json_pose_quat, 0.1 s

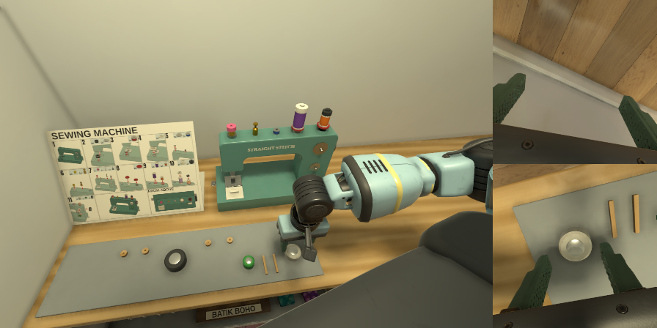R 356 -258 832, 0 0 -100, 25 97 0, 57. L 46 355 372, 3 12 -99, -100 1 -3, 110. Base. Head -22 43. Camera 152 -31 1389, 68 -27 -68, -38 -93 0
{"right": {"position": [0.356, -0.258, 0.832], "rotation": [0.001, 0.124, 0.992, 0.000], "gripper": 0.057}, "left": {"position": [0.046, 0.355, 0.372], "rotation": [0.051, -0.704, 0.708, 0.031], "gripper": 0.110}, "base": [0.000, 0.000, 0.000], "head": [-0.385, 0.751]}

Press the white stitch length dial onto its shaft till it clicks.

{"right": {"position": [0.356, -0.258, 0.829]}}
